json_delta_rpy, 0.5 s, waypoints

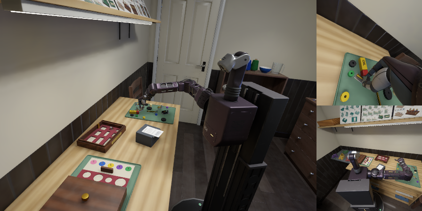R 363 -581 74, -1 3 -100, 58 -82 -3, 2, tips 12 28 105, 13 49 106, 6 37 57, -8 33 51, -18 33 46. Base. Camera 583 670 669, -25 -88 -41, -97 23 8

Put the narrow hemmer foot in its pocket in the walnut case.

{"arm": {"position": {"x": 84.5, "y": 98.6, "z": 7.3}, "rotation": {"roll": 4.4, "pitch": 0.0, "yaw": 9.5}, "grip": 0.00, "thumb": {"thumb_x": 1.2, "thumb_y": 13.0, "thumb_z": -4.0}, "index": {"index_x": 2.0, "index_y": -13.0, "index_z": -5.0}, "middle": {"middle_x": 0.0, "middle_y": 0.1, "middle_z": -4.0}, "ring": {"ring_x": 0.1, "ring_y": 0.4, "ring_z": -3.0}, "little": {"little_x": 0.0, "little_y": 0.5, "little_z": -2.2}}}
